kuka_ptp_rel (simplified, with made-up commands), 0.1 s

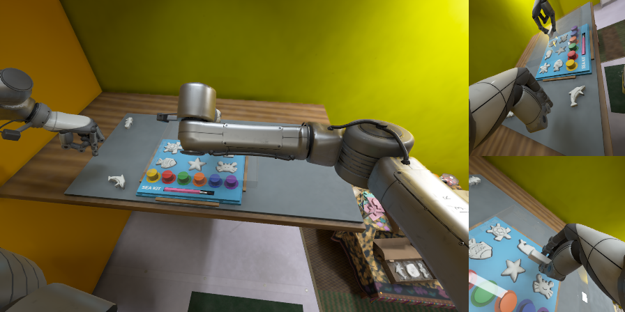R joints 81 5 -76 90 40 -89 90, 579 238 127, 2 0 -100, 98 17 2, 10, tips 16 35 134, 26 61 135, 6 61 135, -11 46 60. L joints 94 109 -118 106 136 -39 -59, 456 561 109, 0 0 -100, -71 70 0, 0, tips 22 -48 87, 19 -51 134, 6 -47 80, -11 -43 71. Torso joints 670. Base. Head 15 46. Camera 114 26 574, 68 18 -71, 26 -96 1

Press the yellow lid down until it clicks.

R: PTP_REL {A1 -0.04, A2 -1.90, A3 -0.91, A4 -1.52, A5 -0.44, A6 0.35, A7 0.92}
R: GRIP(0.0)
L: PTP_REL {A1 -0.08, A2 -0.08, A3 -0.05, A4 0.01, A5 0.04, A6 0.15, A7 -0.06}
SET_torso({t1 1.0})
